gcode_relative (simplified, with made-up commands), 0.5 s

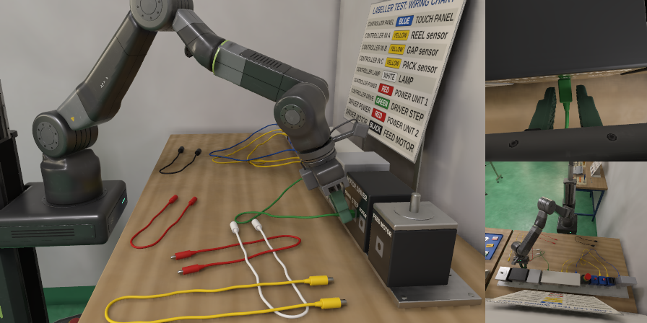R 694 -340 916, 42 0 -91, -1 -100 0, 25. Base. Camera 455 -1025 1242, 6 95 -30, 100 -6 -1

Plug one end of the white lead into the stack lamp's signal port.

G91 G1 X-24.7 Y2.3 Z35.7 A0.0 B0.1 C8.4 S24.7
